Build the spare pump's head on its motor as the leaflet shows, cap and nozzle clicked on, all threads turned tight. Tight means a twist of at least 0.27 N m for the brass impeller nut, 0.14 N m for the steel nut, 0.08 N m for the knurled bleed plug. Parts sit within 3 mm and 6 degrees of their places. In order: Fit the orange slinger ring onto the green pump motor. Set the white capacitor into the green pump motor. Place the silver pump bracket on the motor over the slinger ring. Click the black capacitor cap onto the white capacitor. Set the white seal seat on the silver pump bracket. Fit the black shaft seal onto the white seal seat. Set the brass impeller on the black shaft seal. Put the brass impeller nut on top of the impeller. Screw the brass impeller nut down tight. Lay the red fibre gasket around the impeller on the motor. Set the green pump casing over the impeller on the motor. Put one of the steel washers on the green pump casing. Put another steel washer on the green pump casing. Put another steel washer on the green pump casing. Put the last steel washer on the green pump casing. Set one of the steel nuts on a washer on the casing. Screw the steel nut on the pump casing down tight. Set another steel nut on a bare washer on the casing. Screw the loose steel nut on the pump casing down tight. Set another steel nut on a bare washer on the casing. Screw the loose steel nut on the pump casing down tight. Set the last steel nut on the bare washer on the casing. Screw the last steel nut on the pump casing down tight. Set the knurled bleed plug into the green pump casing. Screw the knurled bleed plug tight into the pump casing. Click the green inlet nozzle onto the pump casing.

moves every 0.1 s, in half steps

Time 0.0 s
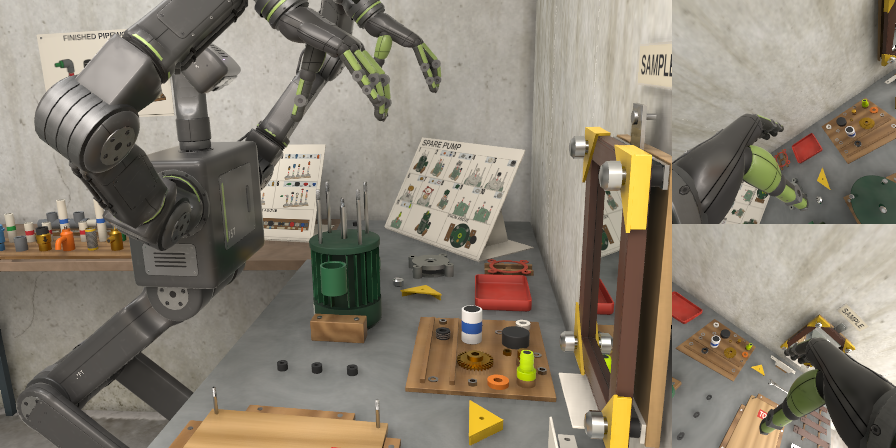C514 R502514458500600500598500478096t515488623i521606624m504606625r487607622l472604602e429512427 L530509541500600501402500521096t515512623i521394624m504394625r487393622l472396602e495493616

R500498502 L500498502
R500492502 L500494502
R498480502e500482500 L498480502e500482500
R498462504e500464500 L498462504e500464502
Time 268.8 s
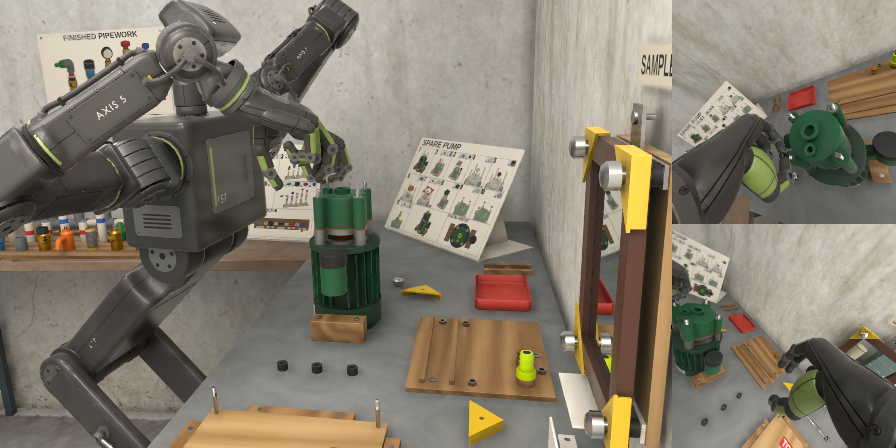C514 R485536458508597523596486524043t515518624i524575625m506576626r490540566l479539560e396531426 L494554542502600500404502474000t517464606i519446605m507456564r490458558l478459552e501476597

L498502502t501497499
hold
L498502502
hold
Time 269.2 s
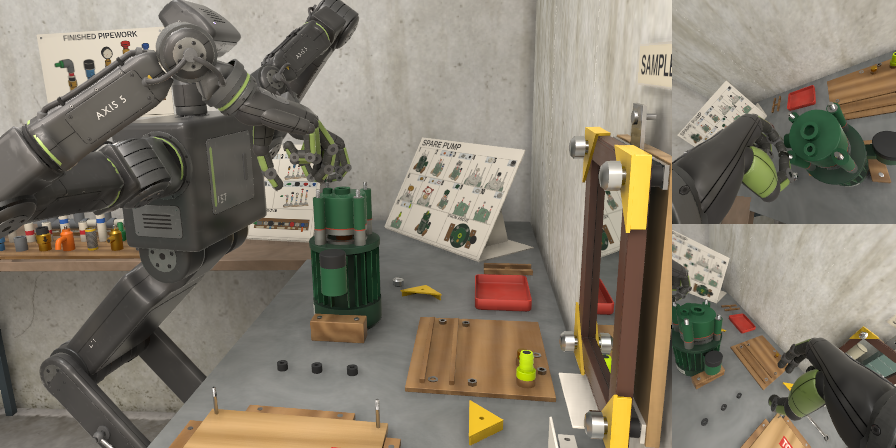C514 R485536458509597523596486524043t515518624i524575625m506576626r490540566l479539560e396531426 L494554542502600500404502474000t518463605i520447605m507456564r490458558l478459552e501476597

hold
hold
L500500502
hold
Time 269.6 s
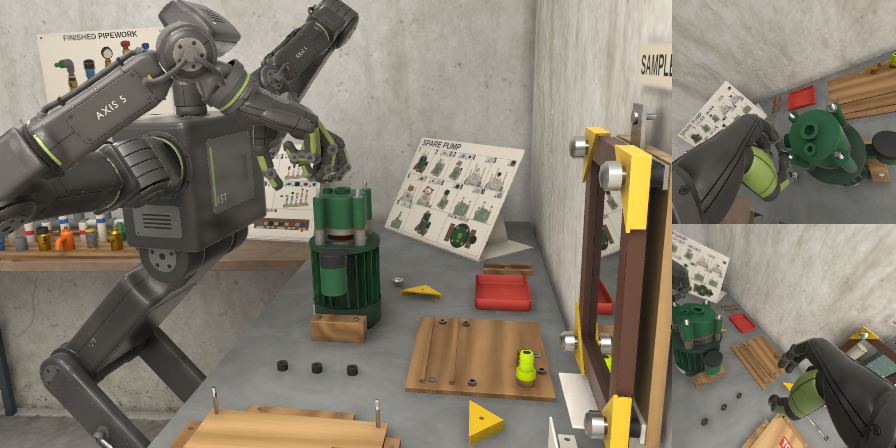C514 R485536458509597523596486524043t515518624i524575625m506576626r490540566l479539560e396531426 L494554542502600501404502474000t518463605i520447605m507456564r490458558l478459552e501476597

L500498502
hold
L500498502t500498499i500502500
hold
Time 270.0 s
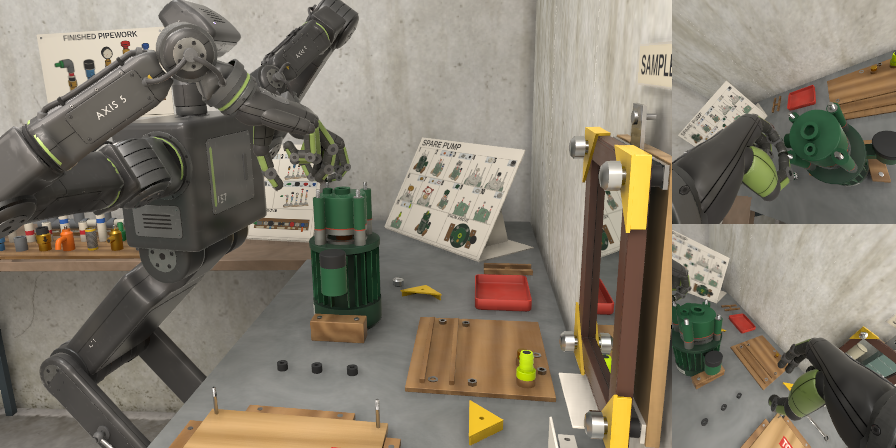C514 R485536458508597523596486524043t515518624i524575625m506576626r490540566l479539560e396531426 L494554542501600501404502474000t518461605i519448606m507456564r490458558l478459552e500476597

L500496502t500498500
Lt500499500m500500501
Li500501500m500500502r500500501l500500501
Lt500499500
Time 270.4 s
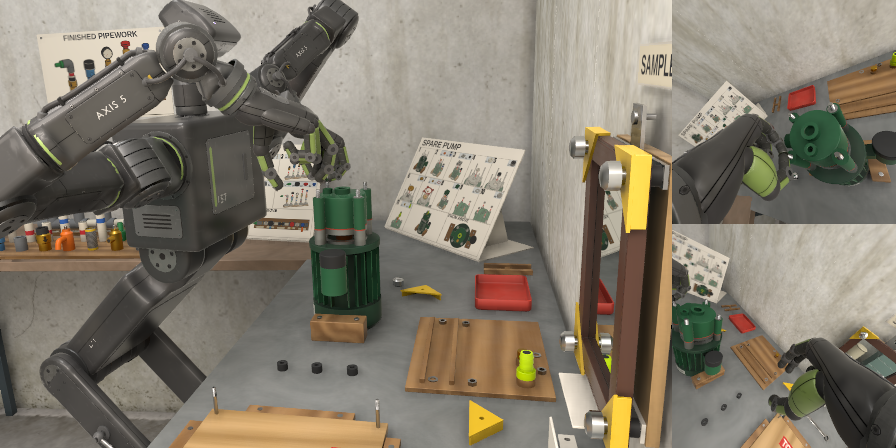C514 R485536458508597523596486524043t515518624i524575625m506576626r490540566l479539560e396531426 L494554542501600501404501474000t518461605i519448607m507456565r490458558l478459552e500476597

Lm500500502r500500502l501501502
hold
L500494502
L500486502m500500501
L500478504
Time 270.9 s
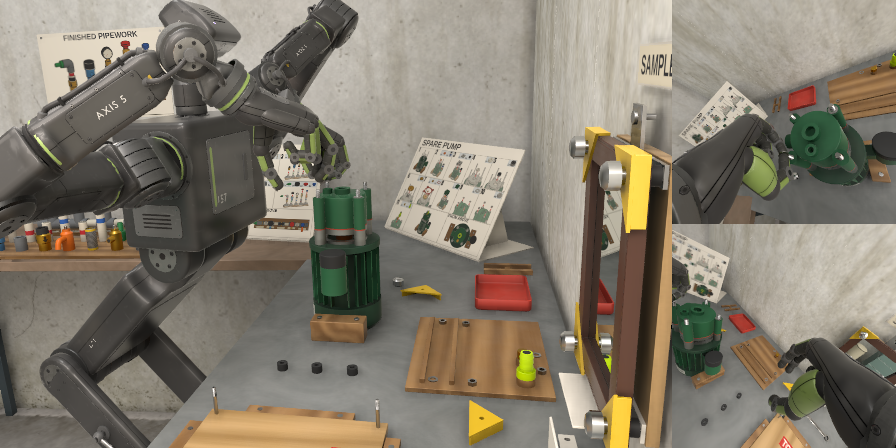C514 R485536458508597523596486524043t515518624i524575625m506576626r490540566l479539560e396531426 L494553542501600501404501473000t518461605i519448607m507456567r490458560l479460554e500475598

L506474502500502500500m500500501r500500501l500500501
L529472486500510500500
L558474469500522500500
L586484453498536500500e537528520
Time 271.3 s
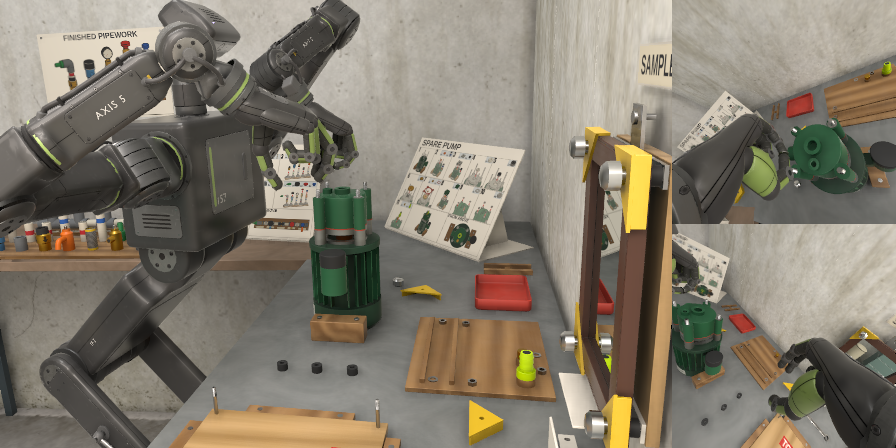C514 R485536458509597523596486524043t515518624i524575625m506576626r490540566l479539560e396531426 L500547539501600501402501481000t518461605i519448607m507456567r490458561l479460555e503477601

L603496444498548500500e547540521
L609514442498560500500e555556523
L607532444498566498500i500502499e559568525
L595556451498570498500t500498500r499500499l500500499e559576525
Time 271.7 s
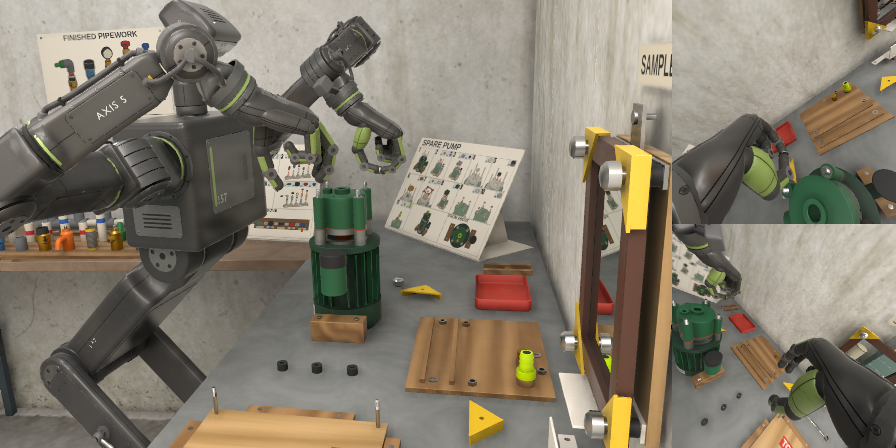C514 R486536458508597523596486524043t515518624i524575625m506576626r490540566l479539560e396531426 L522549526500600501402500522000t518461605i519448607m507456567r490458561l479460555e514488606

L582580455498574498500i500503499m500500499e557586523
L570598462496572500500t500497499m500500498r500500498l500499498e553592521
L560606467496570500500e547594515
L556606469496570498500i501504498r500499498e538592506
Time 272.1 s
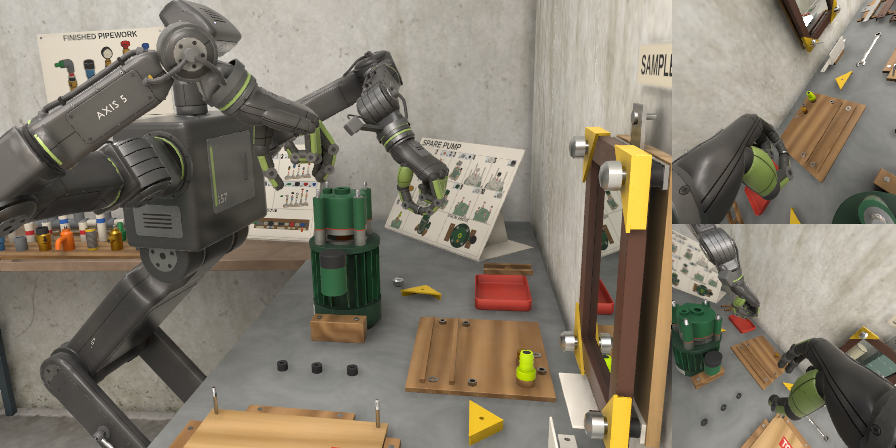C514 R486536458509597523596486524043t515518624i524575625m506576626r490540566l479539560e396531426 L539569517500600501427499568000t518461606i519448607m507456566r490458559l478459553e525507610

L556608469496568498500m500500499e532592494
L554602471498562500500l500500499
L552598471498556498500
L552596471496552498500
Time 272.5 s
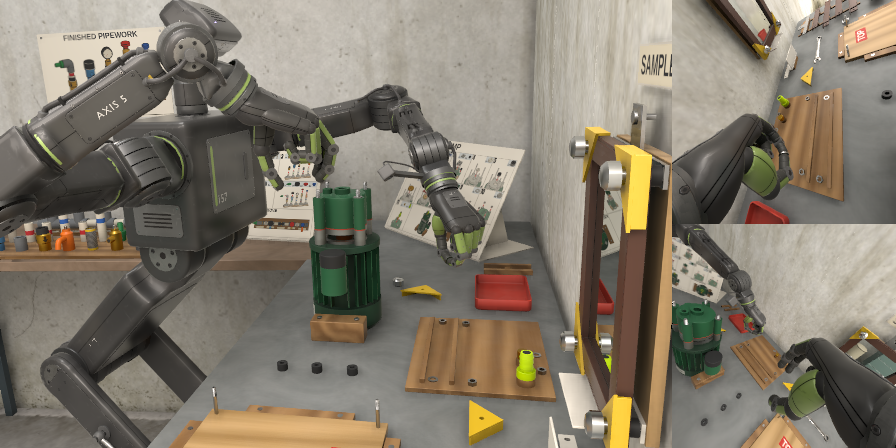C514 R486536458508597523596486524043t515518624i524575625m506576626r490540566l479539560e395531426 L551591510500600501465499594000t518461606i520448607m507456565r490457558l478459552e531526606

L554598469498552498500e505628450
L552594469498546498500e493636438
L547588475500538498500
L531568484500526498500
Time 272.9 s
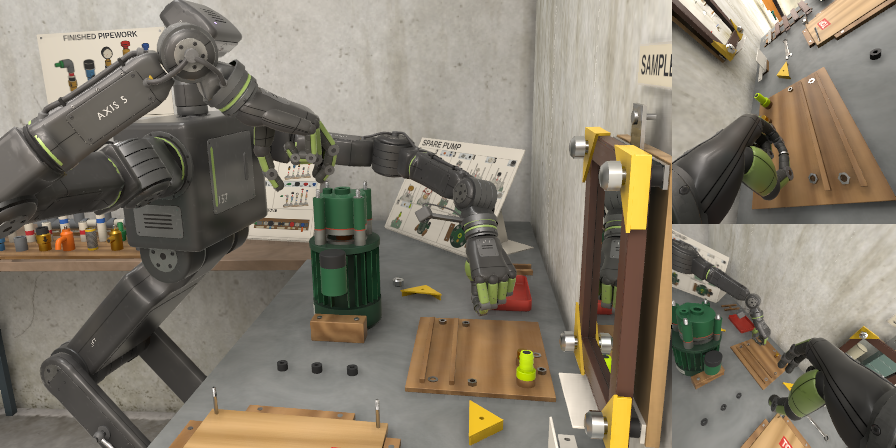C514 R486537458508597523596486524043t515518624i524575625m506576626r490540566l479539560e396531426 L562612504499600501498499600000t518461606i520448607m507456565r490457558l478459552e530551594

L516542491498514498500
L506528498498506498500
L502518502
L500512502
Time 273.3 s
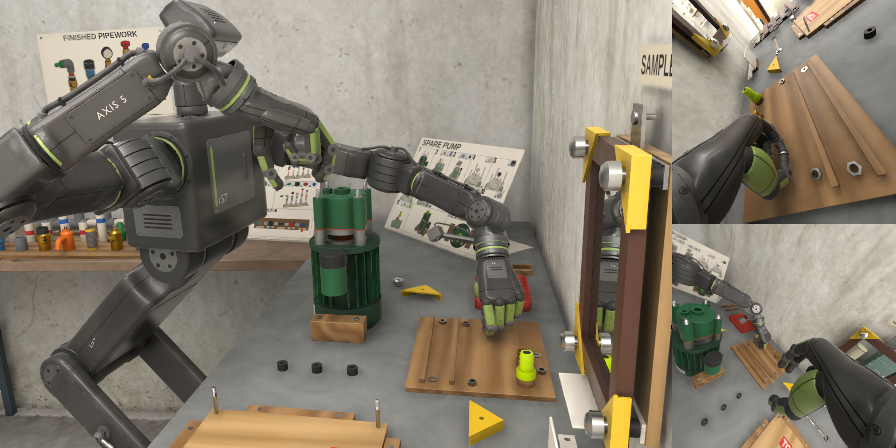C514 R485536458508597523596486524043t515518624i524575625m506576626r490540566l479539560e396531426 L564619502500600500505500600000t518461606i520448607m507456565r490457558l478459552e527557588

hold
hold
hold
Lt500498499i500501499
Lt500501500i500499500
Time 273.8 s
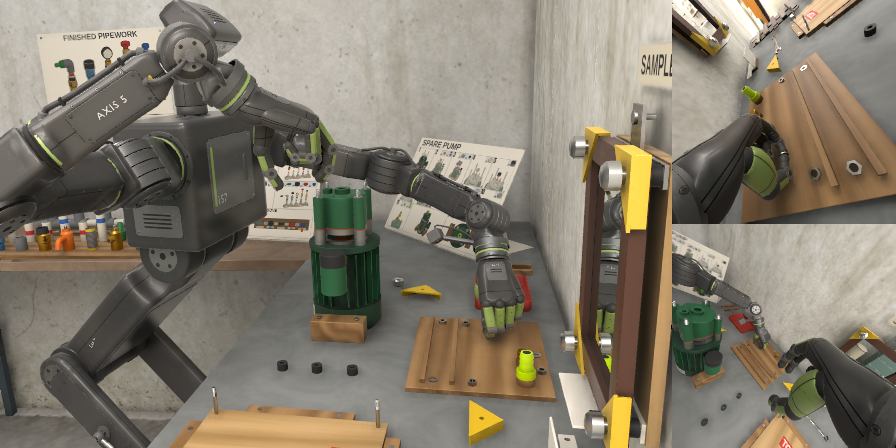C514 R486536458508597523596486524043t515518624i524575625m506576626r490540566l479539560e396531426 L564620502500600500505500600000t518461606i520449607m507456565r490457558l478459552e527558588

L500500506t500503500i500497500
L500498508t500501500i500499500
L499496510t500503500i500497500
L498494508
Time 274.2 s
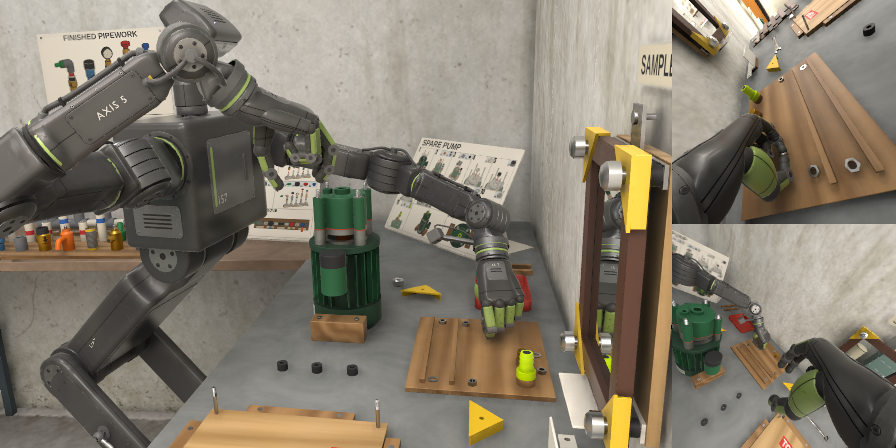C514 R486536458508597523596486524043t515518624i524575625m506576626r490540566l479539560e396531426 L564620503500600500505500600000t518463606i520447607m507456565r490457558l478459552e527558589

L498494506t499513501i498484500m500501504r500500502l500500502
L500492504t500511502i498486501m500500506
L500492504m500500506r500503504l501502505
L498490502t500502500m499500505r500501503
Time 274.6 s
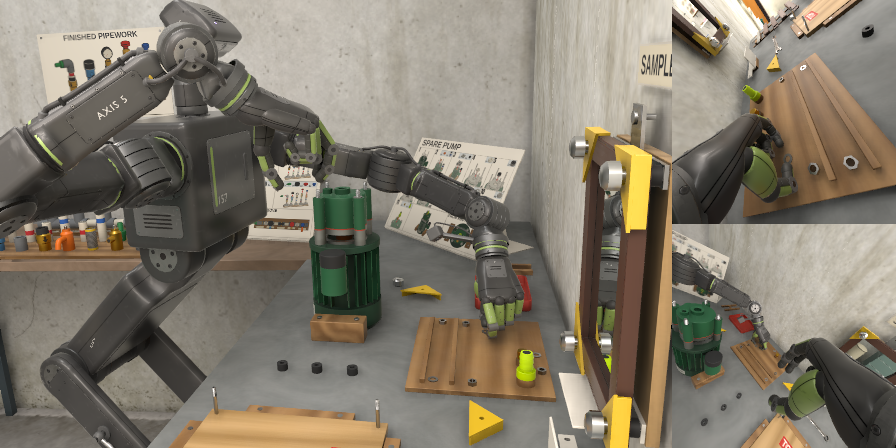C514 R486536458508597523596486524043t515518624i524575625m506576626r490540566l479539560e396531426 L564619504500600500505500600015t517474607i518432608m507456570r490458560l478459555e528557590

L498494502t500500499l500500503
Li499500500m500500503r500500502l500500502
Lr500500502
Lr500500502l501501502
Lr500500502
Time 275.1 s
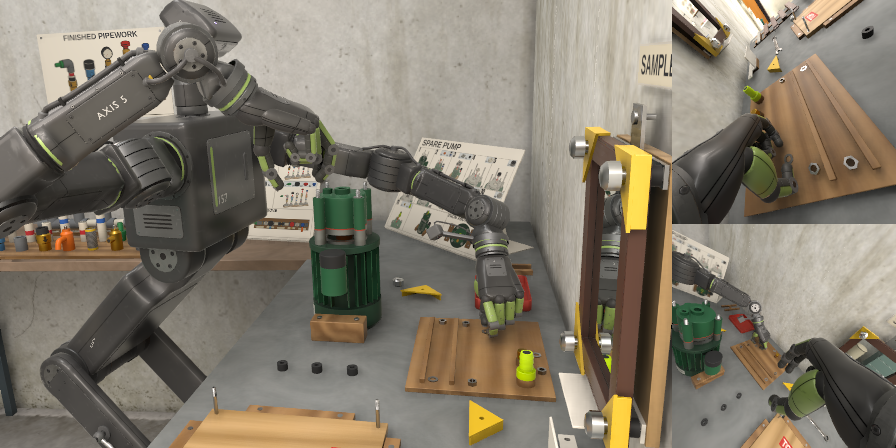C514 R486536458508597523596486524043t515518624i524575625m506576626r490540566l479539560e396531426 L564618504500600500505500600015t517474607i517432608m506457574r490459564l478461558e528557590

hold
L498496502
Lr500501501
L498496504
hold
L498498502
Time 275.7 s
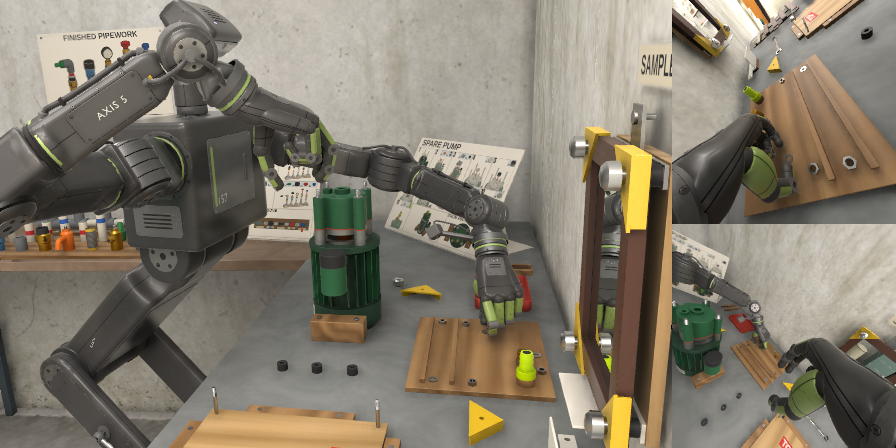C514 R486536458508597523596486524043t515518624i524575625m506576626r490540566l479539560e396531426 L564618504500600500505500600015t517474607i517432608m507456574r490460566l479461559e528557590

hold
L500500502t500499500i500501500
L502506504
L500512506
L500514506
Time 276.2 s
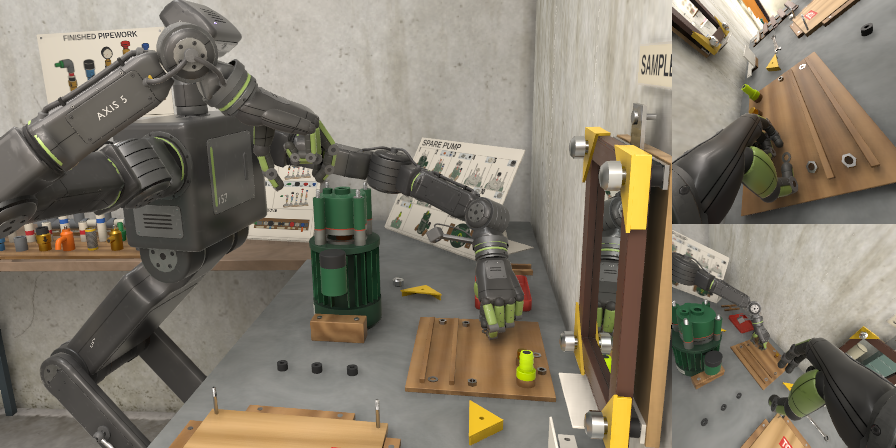C514 R486536458508597523596486524043t515518624i524575625m506576626r490540566l479539560e396531426 L564620504500600500505500600014t518474606i517433607m507456574r490460566l479461559e528558590

L500510504
hold
Lt500496501i501504501
hold
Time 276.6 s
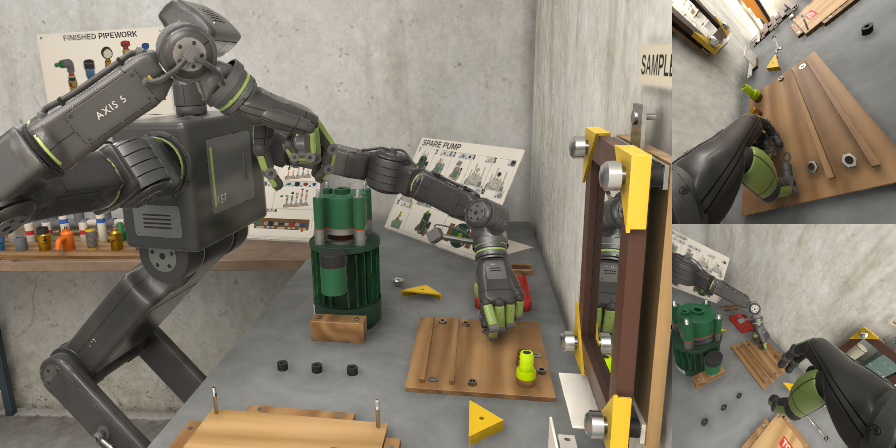C514 R485536458508597523596486524043t515518624i524575625m506576626r490540566l479539560e396531426 L564620504500600500505500600012t518473606i518434607m507456574r490460566l479461559e527558590

Li500504501
Lt500497500i500504500
Li500504500
Lt500502500i501504500
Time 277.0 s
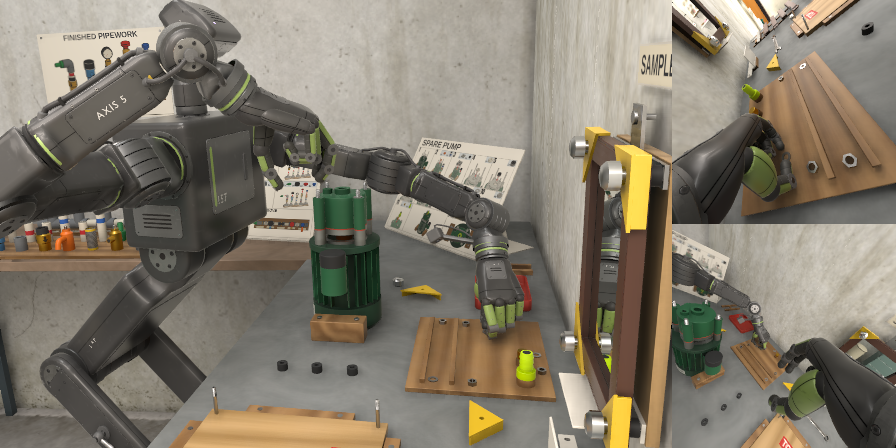C514 R485536458508597523596486524043t515518624i524575625m506576626r490540566l479539560e396531426 L564620504500600500505500600007t517470606i518438607m507456574r490460566l479461559e527558590

Li501504501
Li500504501
hold
L498508508i500504501
Li500504501
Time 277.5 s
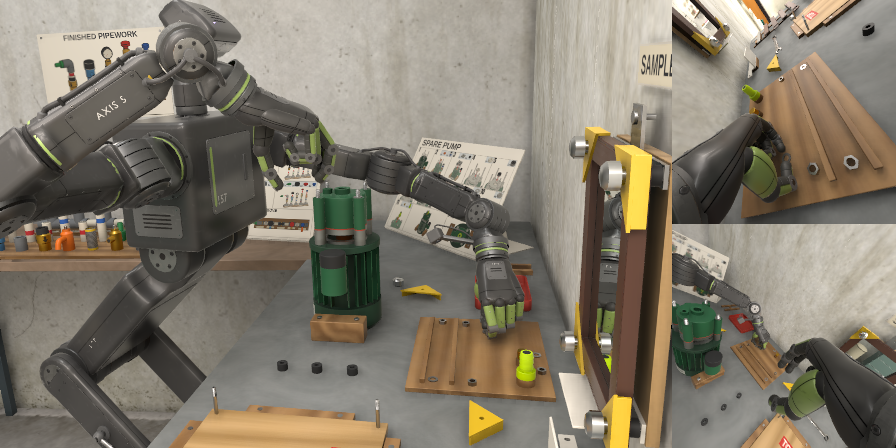C514 R485536458508597523596486524043t515518624i524575625m506576626r490540566l479539560e396531426 L564620504500600499505501600007t517472606i518442607m507456574r490460566l479461559e527558590

hold
Li500504501
hold
Li500502501
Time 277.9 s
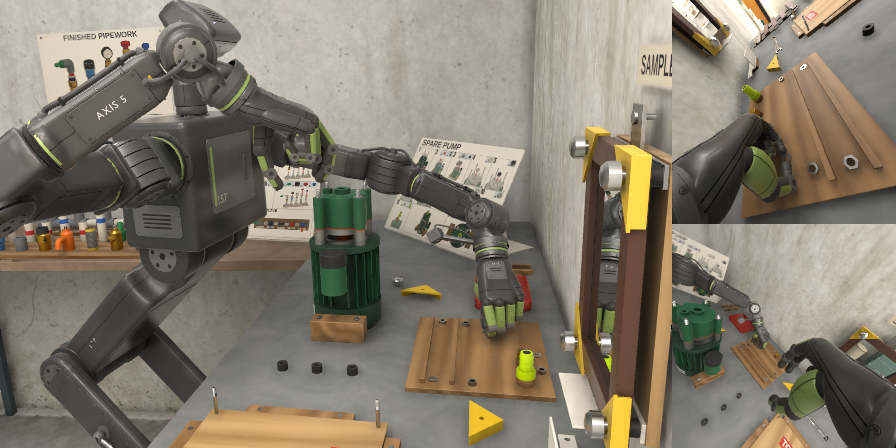C514 R485536458508597523596486524043t515518624i524575625m506576626r490540566l479539560e396531426 L564620504500600499505501600006t517472606i519446607m507456574r490460566l479461559e527558590

Lt500497499i500501499m500500499r500500499
Lt500495499i500502499m500500497r500500497l500500497
Lt500496499l501500497
Lm500500497r500500497
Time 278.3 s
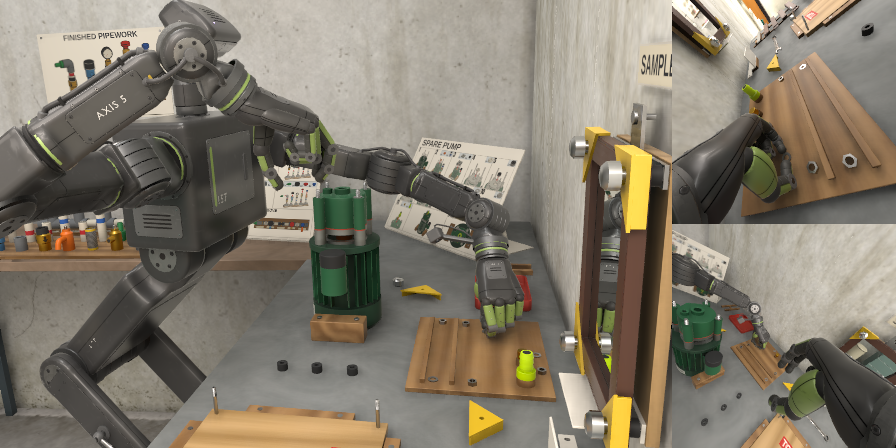C514 R485536458508597523596486524043t515518624i524575625m506576626r490540566l479539560e396531426 L564620504500600499505501600005t517470606i519445607m507456573r490460564l479461558e527558590

Lm500500497r500500497l501499497
Lm500500497
Lm500500497r500500497
Lm500500497l500499498
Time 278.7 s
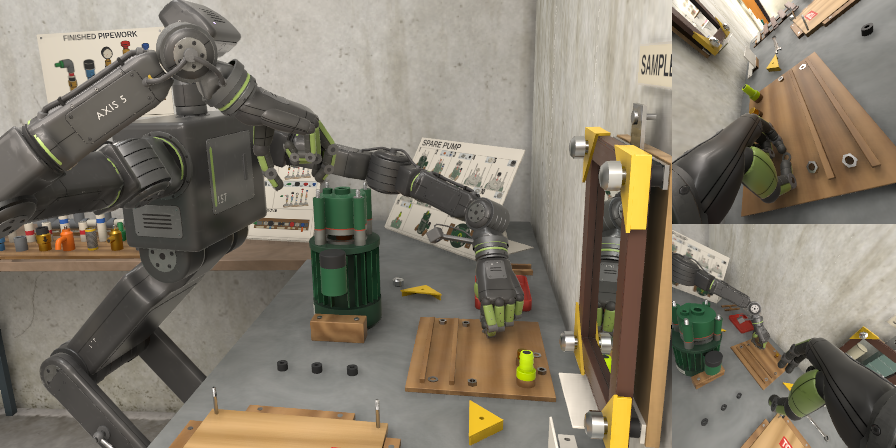C514 R485536458508597523596486524043t515518624i524575625m506576626r490540566l479539560e396531426 L564620504500600499505501600004t517470606i519444607m507456568r490460560l479460554e527558590

L500508506
L500504506m500500497r500499498
L500502506
L500502504502500500500
hold
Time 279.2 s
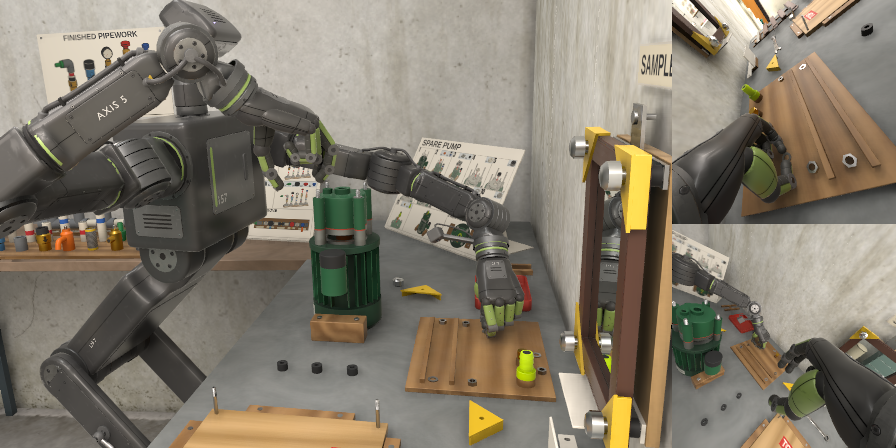C514 R486536458508597523596486524043t515518624i524575625m506576626r490540566l479539560e396531426 L564620504500600500505500600004t518470607i519444608m507456565r490459558l479459553e527558590

Lm500499499r499499499l500499499
hold
hold
L500494506
L500486506
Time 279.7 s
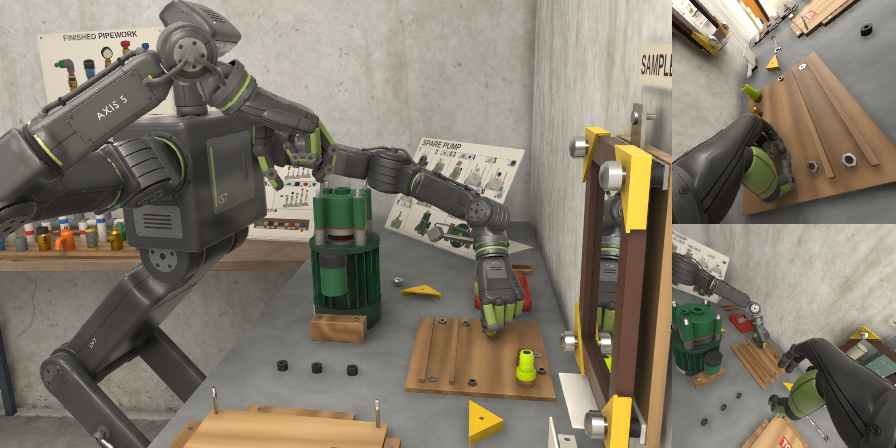C514 R486536458508597523596486524043t515518624i524575625m506576626r490540566l479539560e396531426 L564619505500600501505500600005t518470606i519444608m507455564r490459557l478458552e528558590

L500474504i501505497r500499500
L496464502
L484444507500494500500e512462527
L475424515500486498500t500499499i501504498m500500501e517444549
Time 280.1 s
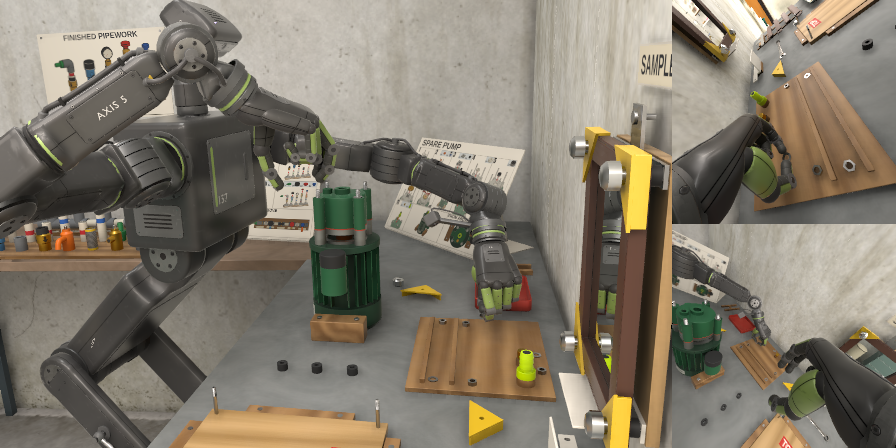C514 R486536458508597523596486524043t515518624i524575625m506576626r490540566l479539560e396531426 L563610505500600501502499600005t518470607i519445608m507455564r490458557l478458552e529553593

L459410524500476496500e516428567
L444404529500466496500t500498498i501505497e510416572
L434398532500458496500
L430396532500452496500
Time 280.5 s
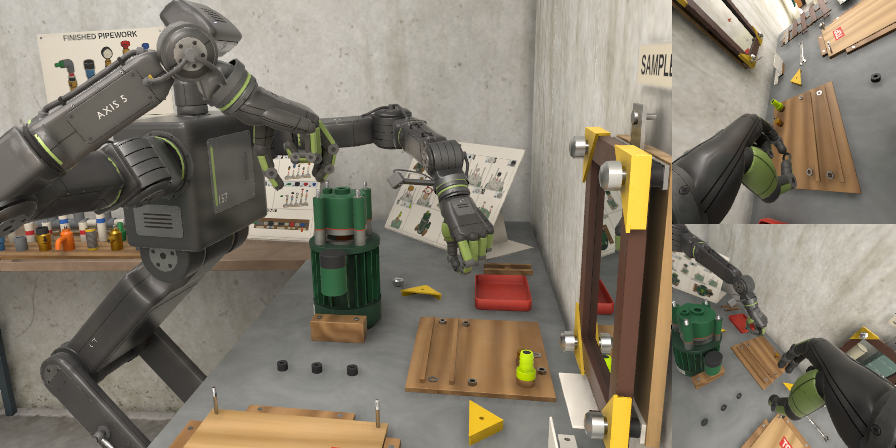C514 R486536458508597523596486524043t515518624i524575625m506576626r490540566l479539560e395531426 L552589512505600501475500597005t518470607i519445608m507455565r490458557l478458552e532535608

L432398534502448496500i501504498
L434396534504446494500
L434396532506444494500e480410495
L434398532508442496500e473404479
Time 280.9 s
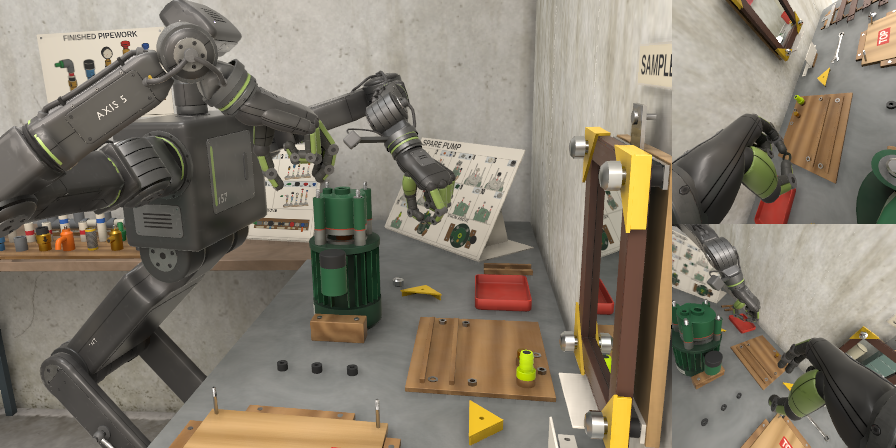C514 R486536458508597523596486524043t515518624i524575625m506576626r490540566l479539560e395531426 L538567519510599506439501579005t518470606i519445608m507455565r490458557l478458552e528516613

L430402534508440496500
L422408538510438495500
L410428545512438495500
L399450552512440497500e453422450
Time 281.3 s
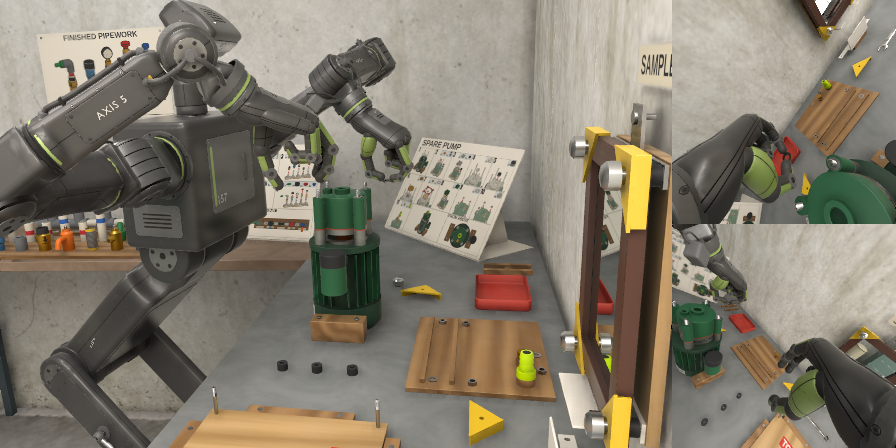C514 R485536458508597523596486524043t515518624i524575625m506576626r490540566l479539560e396531426 L521550528510598516411502545005t518470606i519445608m507455565r490458557l478458552e520498606

L393474554510446499500e451432453
L391490556510450499500e439426455
L403502551510460501500e442436461
L420506542508470502500e456458468
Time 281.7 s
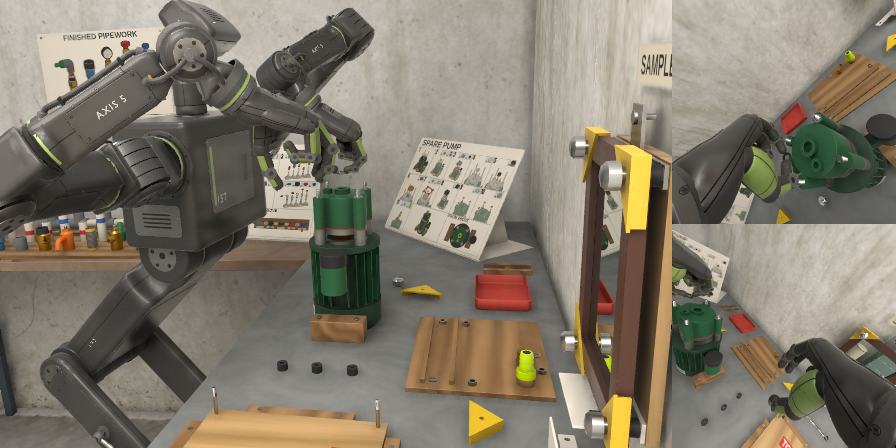C514 R485536458508597523596486524043t515518624i524575625m506576626r490540566l479539560e396531426 L500548539505597523401502514005t518470606i519445608m507455565r490458557l478458552e509483598

L448512529506482502500
L473518516504492504500
L490516507
hold
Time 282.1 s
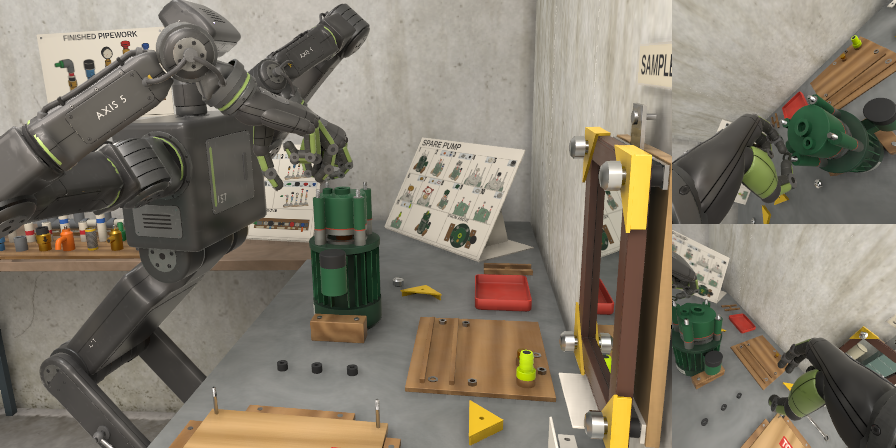C514 R485536458508597523596486524043t515518624i524575625m506576626r490540566l479539560e396531426 L495552542503597525400501508005t518470606i519445608m507455565r490458557l478458552e506481595

hold
hold
L498498502
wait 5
L500500502
hold
hold
hold
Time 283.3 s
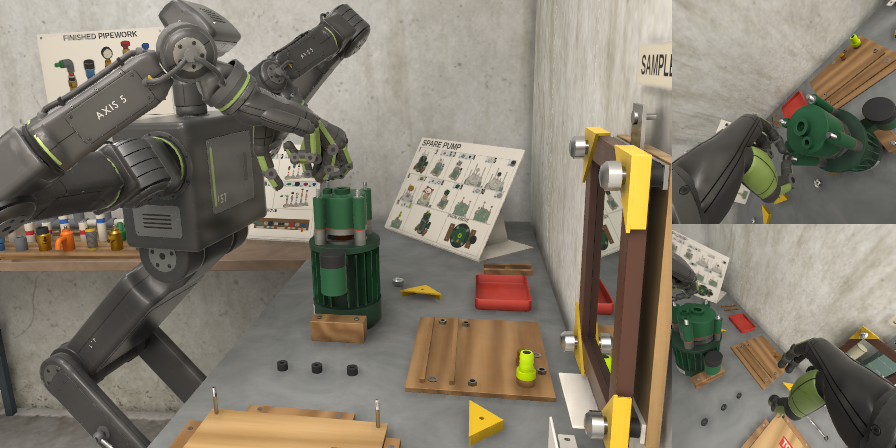C514 R485536458508597523596486524043t515518624i524575625m506576626r490540566l479539560e396531426 L495552542503597525400501508005t518470606i519445608m507455565r490458557l478458552e506481595

L500502500
L502504500
L502504502
L500502502
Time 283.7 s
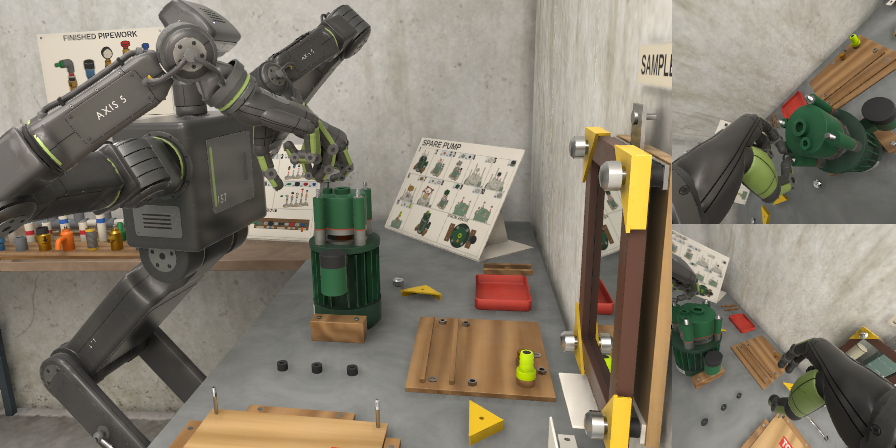C514 R485536458508597523596486524043t515518624i524575625m506576626r490540566l479539560e396531426 L495553541503597525400501508005t518470606i519445608m507455565r490458557l478458552e506481594

hold
L500500502
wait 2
L498500504498498498500
Lt499499499i500505497m500500499
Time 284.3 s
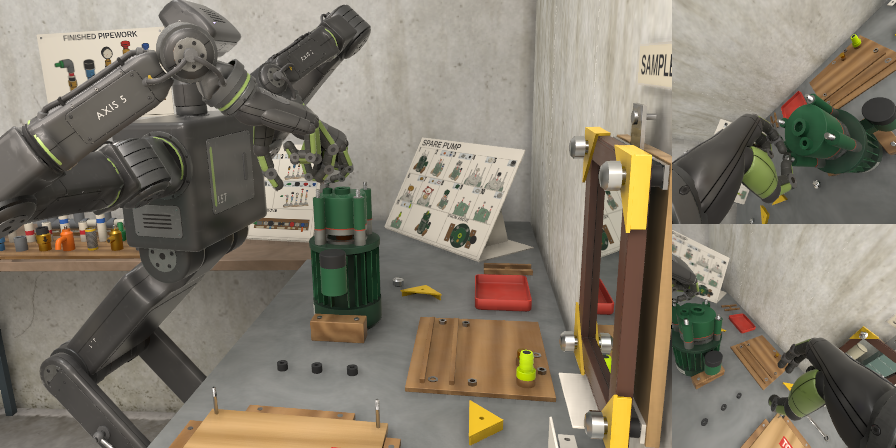C514 R485536458508597523596486524043t515518624i524575625m506576626r490540566l479539560e396531426 L495553542503597524400502507005t518470606i519445608m507455565r490458557l478458552e506481594

L500500506
hold
L500500506
hold
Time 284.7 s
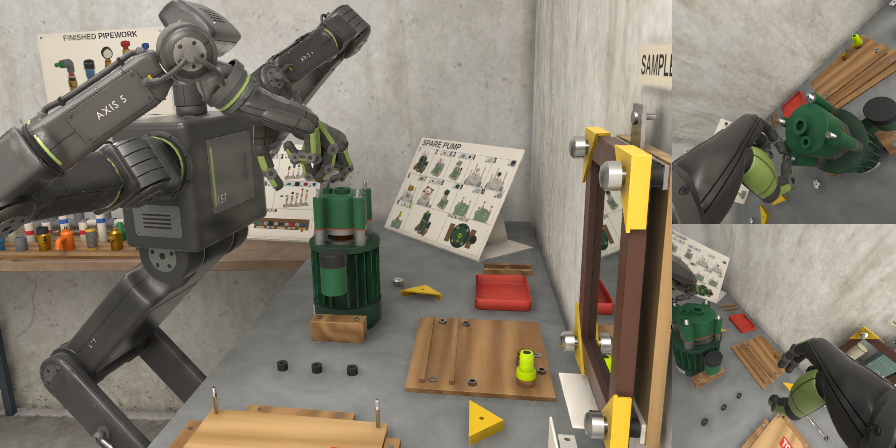C514 R485536458508597523596486524043t515518624i524575625m506576626r490540566l479539560e396531426 L495553542503597524400502507005t517470607i519445608m507455564r490458557l478458552e506481594

L498500504498500500500t500500499i501503498m500500502r500500501l500501501
L500500502496500500500m500501503r500500502l500501502
L500498502496500500500r500501502
hold
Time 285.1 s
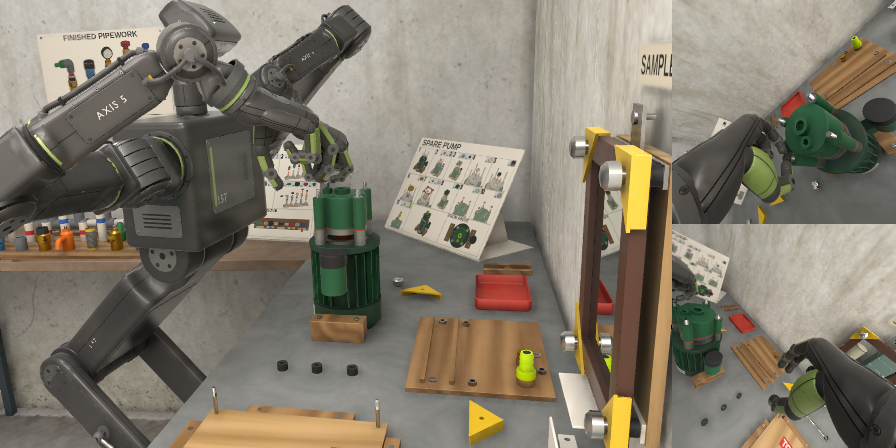C514 R485536458508597523596486524043t515518624i524575625m506576626r490540566l479539560e396531426 L495553542503597522400502507005t517471606i519445607m507456567r490458559l478459554e507481595

hold
hold
L500500502496502500500
L500500504492502500500
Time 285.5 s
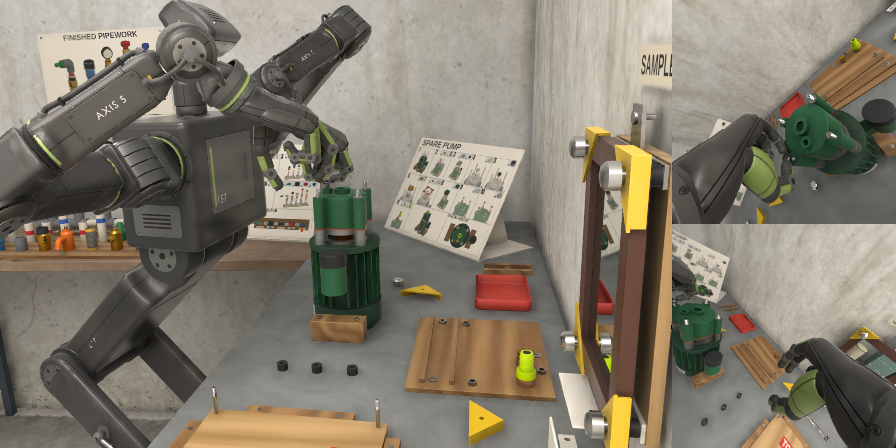C514 R485536458508597523596486524043t515518624i524575625m506576626r490540566l479539560e396531426 L495553542503598520400502508005t517471606i519445607m507456567r490459560l478459554e507481596

L500502504490500501500
L500502504488500501500
hold
hold
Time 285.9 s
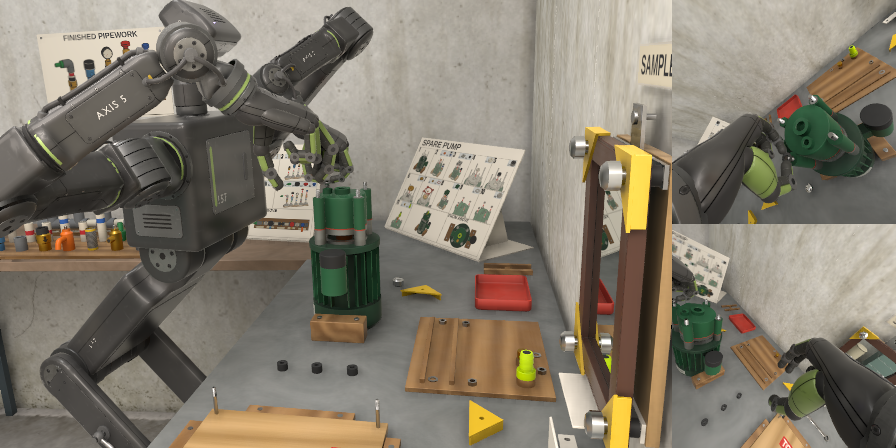C514 R485536458508597523596486524043t515518624i524575625m506576626r490540566l479539560e396531426 L495554542503599514400502508005t517471606i519446607m507456567r490459560l478459554e508482599

hold
hold
L500500502498500502500
L500500504488500503500
L500500506480500501500
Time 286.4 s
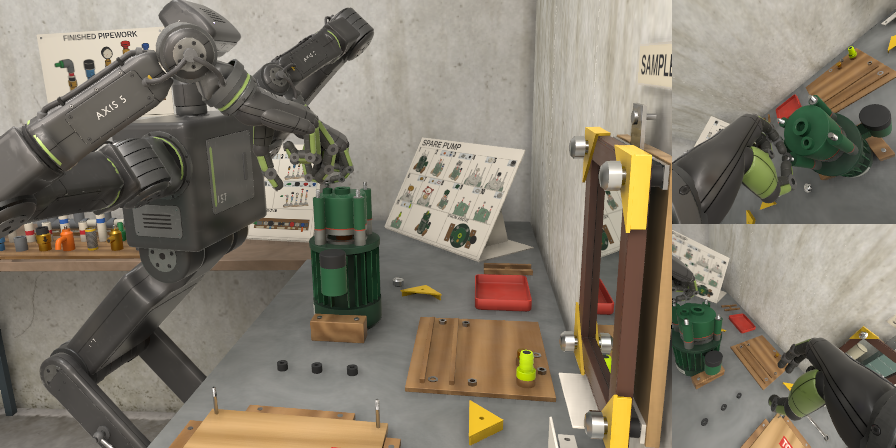C514 R485536458509597523596486524043t515518624i524575625m506576626r490540566l479539560e396531426 L495554542502599511400501508005t517471606i519446607m507456567r490459560l478459554e509482601

L500500506482500501500
L500500504486500501500t500498499m500500501r500500501l501500501
L500500502
Ll501500500
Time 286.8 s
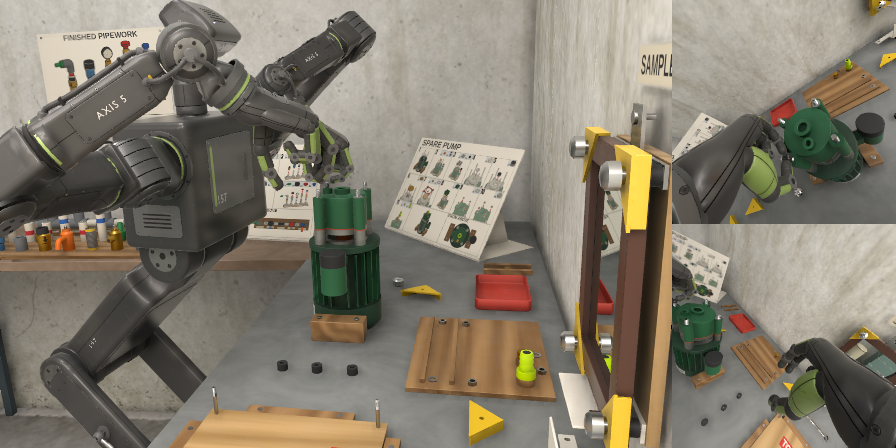C514 R485536458508597523596486524043t515518624i524575625m506576626r490540566l479539560e396531426 L495554542501600500400501508005t517471607i519446607m507456568r490459560l479459555e510484605

Lt500498499r500500499
L500498502498500500500m500500499
hold
hold
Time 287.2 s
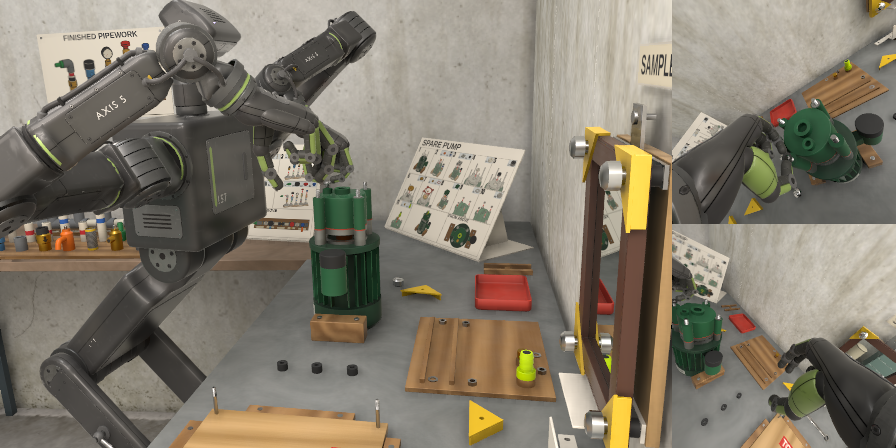C514 R485536458508597523596486524043t515518624i524575625m506576626r490540566l479539560e396531426 L495554542501600500400501508004t517470607i519446607m507456567r490459560l479459554e510484606

L500502502496500500500t500498498i500503499
L500504502494500500500r500499499
L500504504492500500500l500500499
L500502504492498500500m500499499
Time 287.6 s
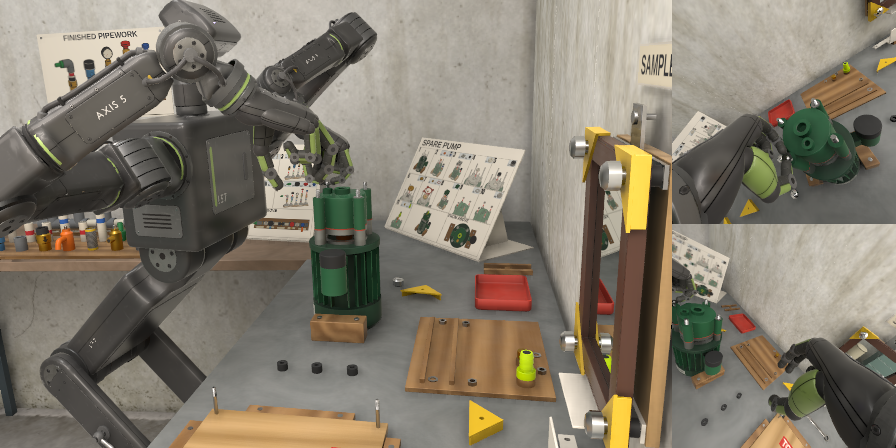C514 R485536458508597523596486524043t515518624i524575625m506576626r490540566l479539560e396531426 L495555542501600496400502508004t517470607i519445607m507456567r490458559l479459554e511484607

L500502502494500500500
hold
Lr500500499
Lt501497498
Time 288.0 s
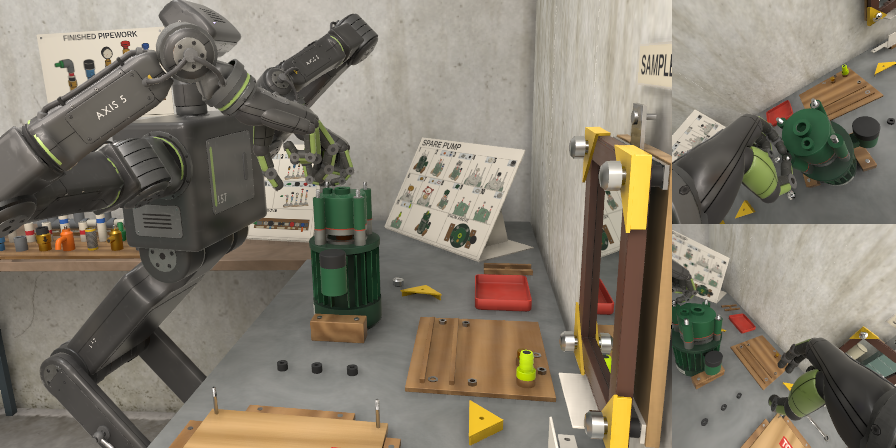C514 R485536458508597523596486524043t515518624i524575625m506576626r490540566l479539560e396531426 L496555542501600493400502508005t517470607i519445607m507455566r490458558l478460553e511485608

Lm500500499
L500500502502500500500l500499499
L500504500506500500500i501504498
L500506498510500499500t500498498
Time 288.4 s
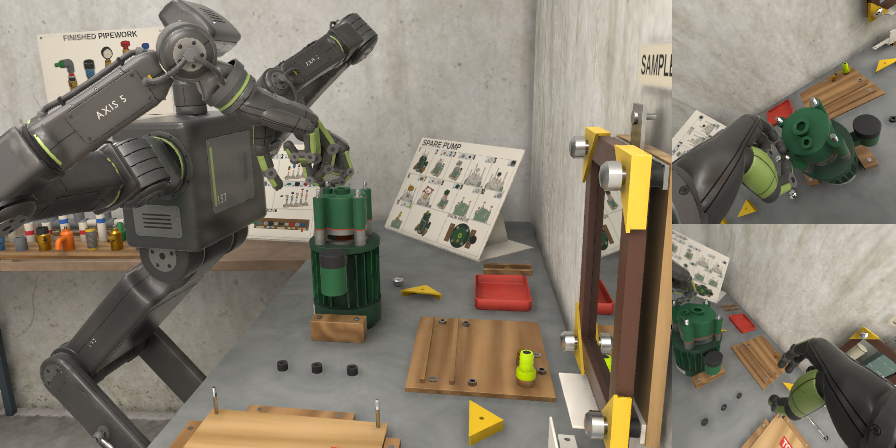C514 R485536458508597523596486524043t515518624i524575625m506576626r490540566l479539560e396531426 L495556542501600496400502508004t518470607i519445608m507455565r490458558l478459552e511485606

L500504498510500499500
L500502500
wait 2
Rt500499500i500501500m500499499
Rt500493501i498509501m500490495
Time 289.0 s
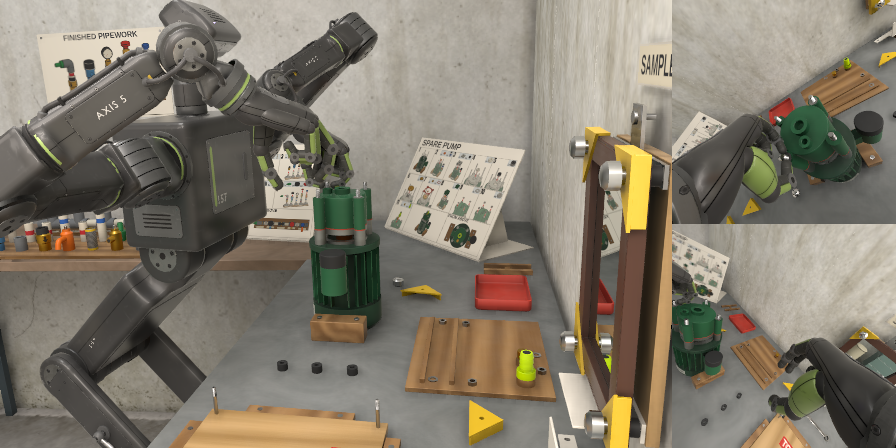C514 R485536458508597523596486524043t515518624i524575625m506576626r490540566l479539560e396531426 L495557542501600500400501508004t518470607i519445608m507455565r490458558l478459552e511484604

Rt500482501i495520501m499475479 L500500500
Rt500474500i493523500m500469459
Rt500476498i494521497m500479460
Ri496512497m501494474
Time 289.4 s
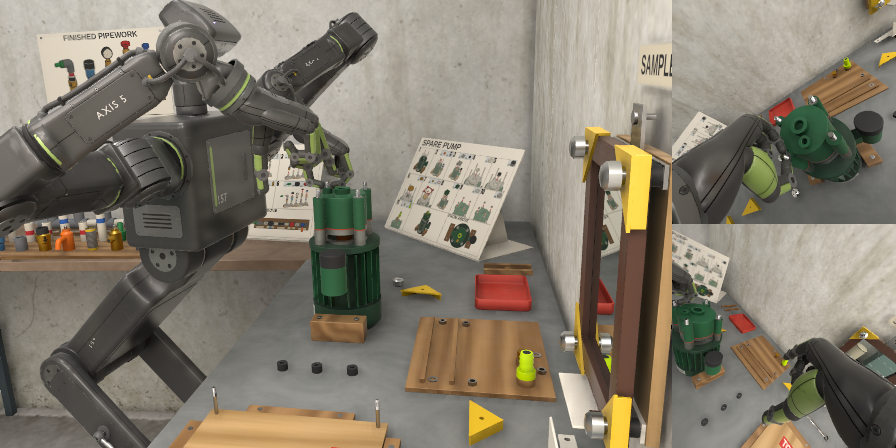C514 R485536458508597523596486524064t515494625i517601626m505544588r490540566l479539560e396531426 L495557542501600500400501508004t518470607i519445608m507455565r490458558l478459552e511484604

Ri498505498m501498490
Rm501499494
Rm500499495
R506504504t500515501i499489501 Lt500499499i500502499
